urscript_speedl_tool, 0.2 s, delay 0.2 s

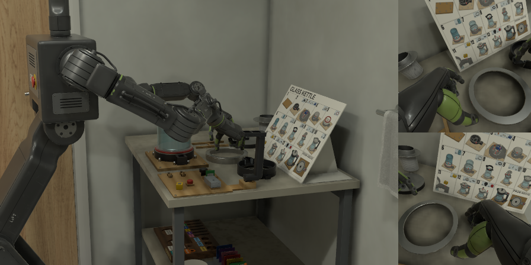R 113 559 2029, -5 92 40, 99 0 13, 53, tips 16 1 124, 15 93 125, 6 43 74, -10 41 66, -22 39 59. L 96 568 2212, 4 91 -41, -100 0 -9, 53, tips 15 0 124, 15 -93 125, 6 -44 74, -10 -40 66, -21 -39 60. Base. Camera 623, 0 24 97, 100 0 0

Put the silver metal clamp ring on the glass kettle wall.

speedl(in_tool([0.003, 0.002, 0.002, 0.01, 0.01, 0.02]), a=5) # right
rq_move(113) # right
set_thumb([-0.005, -0.004, 0.000]) # right
set_index([0.000, 0.000, 0.000]) # right
set_middle([0.000, 0.000, 0.000]) # right
set_ring([0.000, 0.000, 0.000]) # right
set_little([0.000, 0.000, 0.000]) # right
speedl(in_tool([-0.002, 0.002, 0.000, -0.01, -0.01, 0.00]), a=5) # left
rq_move(114) # left
set_thumb([0.000, 0.000, 0.000]) # left
set_index([0.000, 0.000, 0.000]) # left
set_middle([0.000, 0.000, 0.000]) # left
set_ring([0.000, 0.000, 0.000]) # left
set_little([0.000, 0.000, 0.000]) # left
set_base([0.000, 0.000, 0.00])
